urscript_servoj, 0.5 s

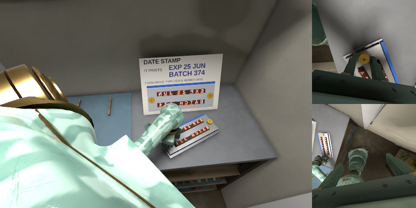R joints 142 42 -119 95 -93 115 -172, 425 -243 568, 3 0 -100, -1 -100 0, 110. L joints -1 -3 2 103 40 -125 165, 332 239 48, 0 0 -100, 83 56 0, 33. Torso joints 488. Base. Head 46 51. Camera 79 55 700, 44 46 -77, 72 -70 0
servoj([2.4845, 0.7286, -2.0711, 1.6591, -1.6318, 2.0150, -3.0088]) # right
rq_move(0) # right
servoj([-0.0213, -0.0598, 0.0432, 1.8012, 0.7036, -2.1730, 2.8742]) # left
rq_move(178) # left
set_torso([0.488])
set_base([0.000, 0.000, 0.0000])
set_head([0.8020, 0.8852])

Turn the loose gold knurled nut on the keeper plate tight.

servoj([-0.0151, 0.0986, -0.0987, 1.7975, 0.8497, -2.1669, 2.2784]) # left
rq_move(255) # left
